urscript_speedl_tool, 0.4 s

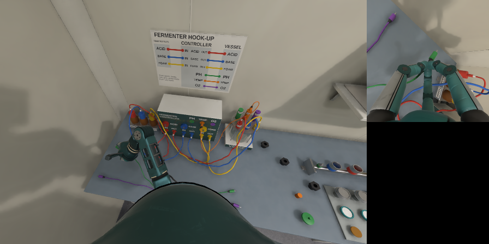R -317 661 331, -62 69 37, 17 -34 92, 0, tips 0 -7 153, 5 3 153, -6 3 153. Base. Camera 815, 0 79 61, 100 0 0

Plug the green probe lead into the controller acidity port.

speedl(in_tool([-0.152, 0.109, -0.134, -0.48, -0.13, 0.51]), a=5)
rq_move(208)
set_thumb([0.000, 0.003, -0.003])
set_index([-0.004, -0.003, -0.004])
set_middle([0.005, -0.002, -0.006])
set_base([0.000, 0.000, 0.000])
